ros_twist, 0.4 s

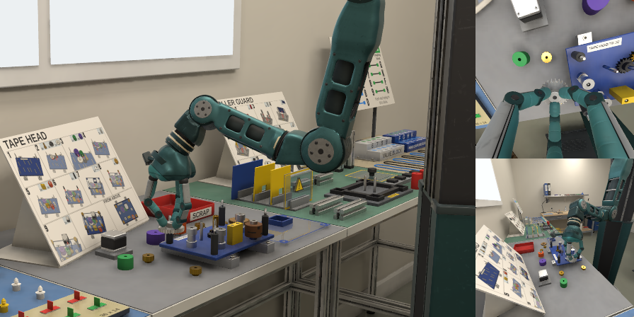R 456 -64 954, 1 0 -100, -96 -27 -1, 17, tips 0 -16 152, 14 8 152, -14 8 152. Base. Camera 201 1552 1401, 7 -98 -19, -100 -8 3

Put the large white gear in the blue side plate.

twist: {linear: {x: -0.083, y: -0.170, z: 0.089}, angular: {x: -0.02, y: 0.00, z: 0.02}}
gripper: {position: 0.002}
thumb: {thumb_x: 0.000, thumb_y: 0.000, thumb_z: 0.000}
index: {index_x: 0.000, index_y: 0.000, index_z: 0.000}
middle: {middle_x: 0.000, middle_y: 0.000, middle_z: 0.000}
cmd_vel: {linear: {x: 0.000, y: 0.000}, angular: {z: 0.000}}
